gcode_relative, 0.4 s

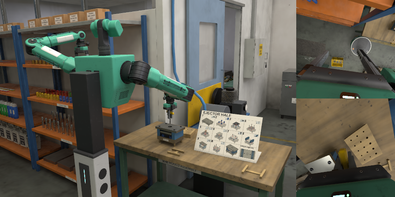R 668 -88 164, 1 3 -100, 95 -32 0, 15. L 301 504 642, 0 0 -100, 0 -100 0, 110. Base. Camera -1069 -1122 773, 79 57 -22, 58 -82 -4

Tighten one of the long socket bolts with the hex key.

T1 G91 G1 X-23.6 Y-2.8 Z22.7 A-1.0 B-0.3 C41.9 S0.0
